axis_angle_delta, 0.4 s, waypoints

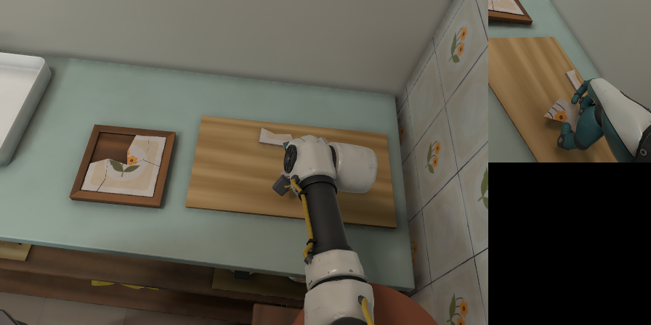R 402 -559 53, 1 -4 -100, 98 20 0, 24, tips 17 19 107, 16 73 108, 6 45 63, -10 42 56, -22 42 51. Base. Camera 10 -359 779, 51 -11 -85, -15 -99 4

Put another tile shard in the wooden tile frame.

position: 1.8 4.7 0.0; rotation: -0.03 -0.01 1.00 10.4; gripper: 0.9; thumb: 0.0 0.9 -0.3; index: 0.1 -0.9 -0.4; middle: 0.0 0.0 0.0; ring: 0.0 0.0 0.0; little: 0.1 -0.1 0.1
base: 0.0 0.0 0.0
